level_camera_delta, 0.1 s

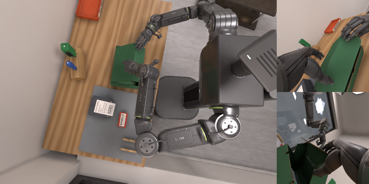R 22 897 379, -65 36 -67, 2 -87 -49, 66, tips 11 2 104, 18 79 105, 4 81 105, -11 82 102, -23 75 92. L -15 848 241, -2 100 3, 81 3 -58, 68, tips 13 1 105, 20 -80 106, 6 -80 106, -9 -34 55, -18 -33 50. Base. Camera 1865, 2 99 13, 100 -2 0

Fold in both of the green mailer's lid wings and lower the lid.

R507494521500500500498t501500500i500500500m500497500r500500500l500500500 L502529524495494495499t500500500i500500500m500500500r500500500l501500499 B500500500
